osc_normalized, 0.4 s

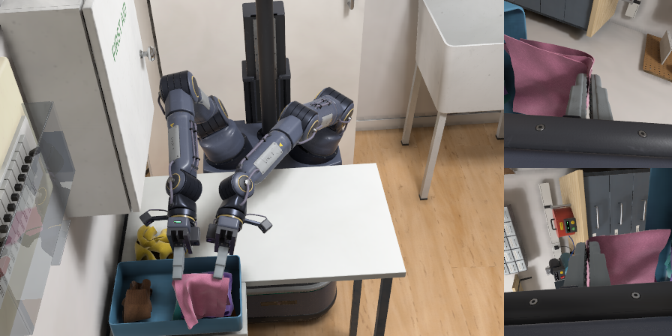R 792 -245 1048, 94 -6 -33, -33 -1 -94, 3. L 796 -154 1048, 93 -22 -30, 33 12 93, 3. Base. Camera 1709 -53 2169, -75 -1 -66, 3 100 -5

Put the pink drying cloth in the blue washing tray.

[0.020, -0.007, -0.130, 0.003, 0.023, -0.006, 1.00, 0.018, -0.001, -0.112, 0.006, 0.023, -0.002, 1.00, 0.000, 0.000, 0.000]
